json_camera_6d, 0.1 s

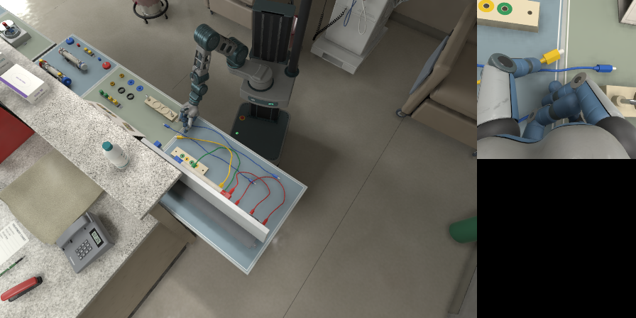R -325 -197 1661, -42 76 50, -33 -64 70, 23, tips 0 -46 157, -17 0 125, 0 -4 145, 23 0 96. Base. Camera 2247, -3 -41 -91
{"arm": {"position": [-0.325, -0.197, 1.661], "rotation": [-0.847, -0.127, -0.516, -0.328, -0.639, 0.696], "gripper": 0.023, "thumb": [0.000, -0.046, 0.157], "index": [-0.017, 0.000, 0.125], "middle": [0.000, -0.004, 0.145], "ring": [0.023, 0.000, 0.096]}, "base": [0.000, 0.000, 0.000]}

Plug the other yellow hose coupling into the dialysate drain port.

{"arm": {"position": [-0.327, -0.195, 1.661], "rotation": [-0.848, -0.130, -0.514, -0.324, -0.641, 0.696], "gripper": 0.007, "thumb": [0.000, -0.046, 0.157], "index": [-0.020, 0.000, 0.121], "middle": [0.000, -0.009, 0.142], "ring": [0.023, 0.000, 0.099]}, "base": [0.000, 0.000, 0.000]}
